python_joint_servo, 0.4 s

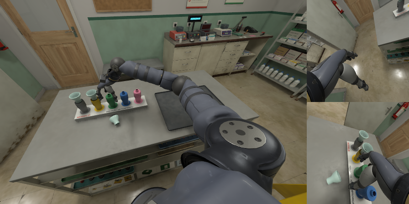R joints 71 38 -62 82 77 -69 7, 632 -153 148, -14 8 -99, 83 56 -7, 86, tips 15 -4 124, 24 97 125, 6 98 125, -10 40 66, -21 39 59. L joints -29 69 73 118 85 -98 7, 349 506 295, 0 0 -100, -100 0 0, 96, tips 15 12 123, 21 -106 124, 4 -106 125, -13 -107 122, -28 -104 102. Torso joints 723. Base. Head -41 45. Camera 112 -53 578, 54 -46 -70, -65 -76 0
right.servo_j([1.238, 0.658, -1.090, 1.424, 1.346, -1.207, 0.119])
right.gripper.move(0.086)
right.move_thumb(0.015, -0.004, 0.124)
right.move_index(0.024, 0.097, 0.125)
right.move_middle(0.006, 0.098, 0.125)
right.move_ring(-0.010, 0.040, 0.066)
right.move_little(-0.021, 0.039, 0.059)
left.servo_j([-0.512, 1.198, 1.269, 2.053, 1.480, -1.715, 0.125])
left.gripper.move(0.096)
left.move_thumb(0.015, 0.012, 0.123)
left.move_index(0.021, -0.106, 0.124)
left.move_middle(0.004, -0.106, 0.125)
left.move_ring(-0.013, -0.107, 0.122)
left.move_little(-0.028, -0.104, 0.102)
torso.move(0.723)
base.move(0.000, 0.000, 0.000)
head.move(-0.708, 0.781)

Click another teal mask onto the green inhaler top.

right.servo_j([1.198, 0.625, -1.046, 1.327, 1.545, -1.264, -0.271])
